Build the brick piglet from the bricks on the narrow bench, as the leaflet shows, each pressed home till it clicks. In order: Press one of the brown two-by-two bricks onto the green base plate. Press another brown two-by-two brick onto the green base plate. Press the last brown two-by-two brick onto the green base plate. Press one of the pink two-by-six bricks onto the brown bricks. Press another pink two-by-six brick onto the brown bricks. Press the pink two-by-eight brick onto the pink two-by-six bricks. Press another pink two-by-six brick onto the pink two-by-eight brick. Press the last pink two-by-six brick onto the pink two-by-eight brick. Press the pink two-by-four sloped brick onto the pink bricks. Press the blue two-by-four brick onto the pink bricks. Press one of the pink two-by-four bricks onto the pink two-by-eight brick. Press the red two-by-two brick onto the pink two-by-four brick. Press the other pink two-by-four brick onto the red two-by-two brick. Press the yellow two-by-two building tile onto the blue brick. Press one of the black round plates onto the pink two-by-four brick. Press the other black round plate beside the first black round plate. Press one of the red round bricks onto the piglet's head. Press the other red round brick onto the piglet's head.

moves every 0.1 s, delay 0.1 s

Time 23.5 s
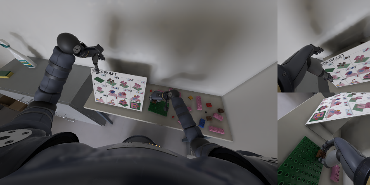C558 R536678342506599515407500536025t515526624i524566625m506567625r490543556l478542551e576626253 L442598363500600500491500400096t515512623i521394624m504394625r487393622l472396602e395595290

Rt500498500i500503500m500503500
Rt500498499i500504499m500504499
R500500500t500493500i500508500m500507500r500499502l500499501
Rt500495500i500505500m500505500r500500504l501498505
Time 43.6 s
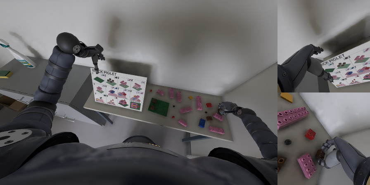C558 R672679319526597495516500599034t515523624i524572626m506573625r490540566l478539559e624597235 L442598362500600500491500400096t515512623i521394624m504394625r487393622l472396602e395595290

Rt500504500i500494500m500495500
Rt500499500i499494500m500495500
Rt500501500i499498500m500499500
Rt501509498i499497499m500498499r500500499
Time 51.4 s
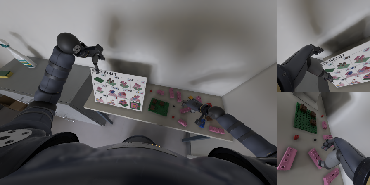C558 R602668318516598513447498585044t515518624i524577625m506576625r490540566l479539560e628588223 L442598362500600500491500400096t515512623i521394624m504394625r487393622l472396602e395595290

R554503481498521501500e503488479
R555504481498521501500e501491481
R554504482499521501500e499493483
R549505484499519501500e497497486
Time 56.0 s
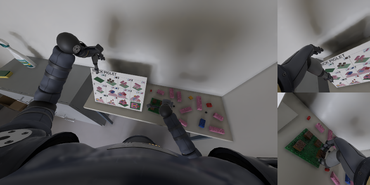C558 R548670321515599495534500594026t515526624i524567625m507568625r490542556l478542551e571629230 L442598362500600500491500400096t515512623i521394624m504394625r487393622l472396602e395595290

hold
hold
R501500500
hold
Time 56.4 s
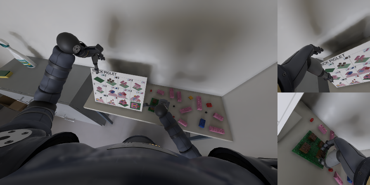C558 R545670322515599495535500594026t515526624i524567625m507568625r490542556l478542551e571629232 L442598362500600500491500400096t515512623i521394624m504394625r487393622l472396602e395595290

hold
R500507499e506499503
R499514499e507499503
R500514499
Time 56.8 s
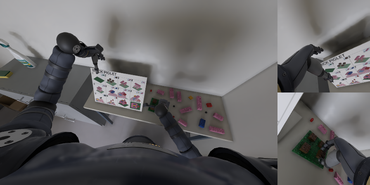C558 R546672321515599495535500594026t515526624i524567625m507568625r490542556l478542551e573629232 L442598362500600500491500400096t515512623i521394624m504394625r487393622l472396602e395595290

R500510500
R500506500
R500504500
R500504500
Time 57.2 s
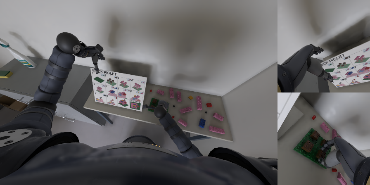C558 R545676321515599495535500594026t515526624i524567625m507568625r490542556l478542551e573629232 L442598362500600500491500400096t515512623i521394624m504394625r487393622l472396602e395595290

R500503500
hold
hold
R501502500t503527491i498486496m499487495l500500501
Rt505540482i497479492m499480491
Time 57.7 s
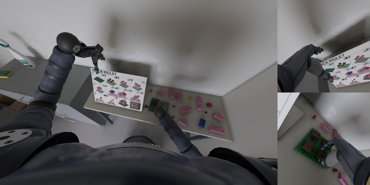C558 R545677321515599495535500594026t515526624i524567625m507567625r490542556l478542551e573629232 L442597362500600500491500400096t515512623i521394624m504394625r487393622l472396602e395595290

R502505499t506541481r500501500
R502507499t506542480i497478492m499480491l501500500
R502509499
R501509499
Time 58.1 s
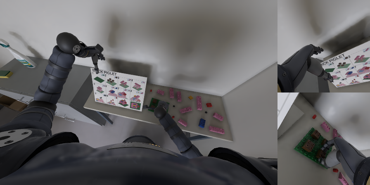C558 R546678322515599495535499594025t515526624i524566625m507566624r490543556l478542552e573629232 L442597363500600500491500400096t515512623i521394624m504394625r487393622l472396602e395595290

hold
hold
hold
R501504499t503523493i499489497m499489496
R500501499500500500500t500501500i500500501m500499500
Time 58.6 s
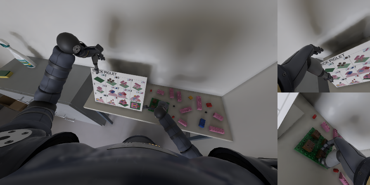C558 R546678322515599496535499594025t515527624i524566625m507567624r490543556l478542551e573629232 L442598363500600500491500400096t515512623i521394624m504394625r487393622l472396602e395595290

R500500500t500499500i500501500m500501500
Rt500498500i500502500m500502500
Rt500497499i500503499m500503499
Rt500493500i500507500m500507500r500499502l500499501
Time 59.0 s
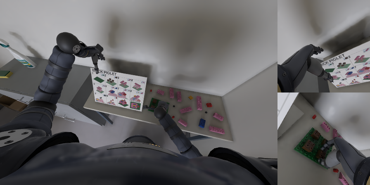C558 R545678321515599496535499594030t515524624i524569625m507569625r490543556l478542551e573629231 L442597362500600500491500400096t515512623i521394624m504394625r487393622l472396602e395595290

Rt500494500r500498504l500498504
R500498500t500497501i500503501m499503501r500499503l500499503
R500487500r500499506l501498503
R503476500t500499500i500501500m499501500l501499504
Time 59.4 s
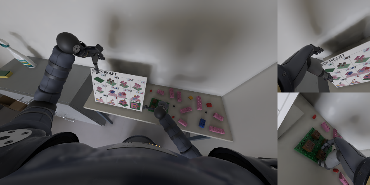C558 R545677321515599496535499594042t515518624i524575626m507575625r490541560l478540555e573629231 L442597362500600500491500400096t515512623i521394624m504394625r487393622l472396602e395595290

R514476500500497501500t500499500r500499505
R526483500500493502500l500500503
R538490500500489502500e545486493
R546495499499487503500l500500501e555479492
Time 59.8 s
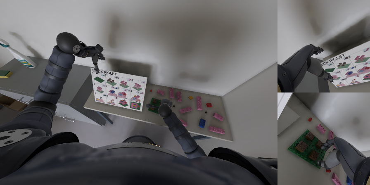C558 R553668321513599497528499596043t515517624i524576626m506576625r490540565l479539559e585625229 L442598362500600500491500400096t515512623i521394624m504394625r487393622l472396602e395595290

R552498499499484504500
R554500500500482505500
R554502500500481505500
R554504500500481505500
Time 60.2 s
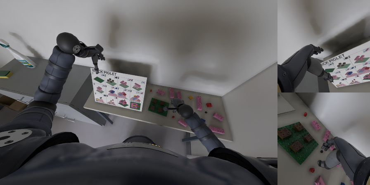C558 R575668321508600499504501600044t515517624i524576626m506576625r490540566l479539559e610611226 L442598362500600500491500400096t515512623i521394624m504394625r487393622l472396602e395595290

R549505500500483505500
R543506500500485505500
R534506500500488504500
R526505501500491503500
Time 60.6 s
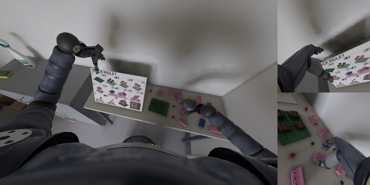C558 R596671322502600500477500597044t515517624i524576626m506576625r490540566l479539559e627592229 L442598362500600500491500400096t515512623i521394624m504394625r487393622l472396602e395595290

R514504500500495502500
hold
hold
hold
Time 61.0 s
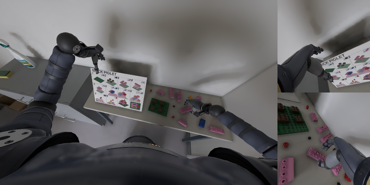C558 R600672322500600500473500596044t515517624i524576626m506576625r490540566l479539559e630588231 L442598362500600500491500400096t515512623i521394624m504394625r487393622l472396602e395595290

hold
R500507500
R500515500t500501500i500499500
R499517500t500506500i500497500m500498500
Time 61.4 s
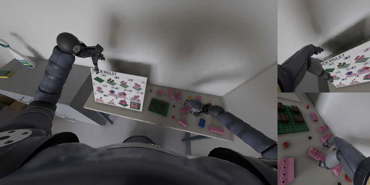C558 R600676322500600500473500596043t515517624i524575626m506576625r490540566l479539559e629590231 L442598362500600500491500400096t515512623i521394624m504394625r487393622l472396602e395595290

R499515500t500504500i500496500m500497500
R500510500t500505500i500495500m500496501
R500505500t500505500i500495500m500496501
R500502500i500494500m500495500
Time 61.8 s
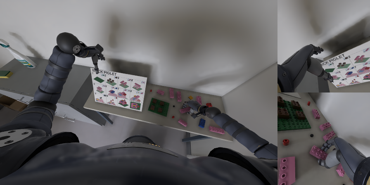C558 R600679322500600500473500596033t515523625i524570626m506572626r490540566l479539559e627593232 L442598362500600500491500400096t515512623i521394624m504394625r487393622l472396602e395595290

Rt500504500i500494500m500494500
Rt500500499i500499500m500494500
Rt500501500i500498500m500499500
Rt501509498i499496498m500498498
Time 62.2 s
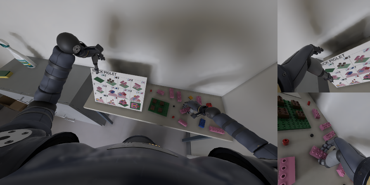C558 R600679322500600500473500596029t515523624i524567626m506567626r490540566l479539559e627593232 L442598362500600500491500400096t515512623i521394624m504394625r487393622l472396602e395595290

Rt501516497i499493498m500496498r500500497l500500498
R500499500t502520495i499491498m500493497l501500497
R500492500m500492497
R498483500500499500500t502517495i499490497r500500497l501501497
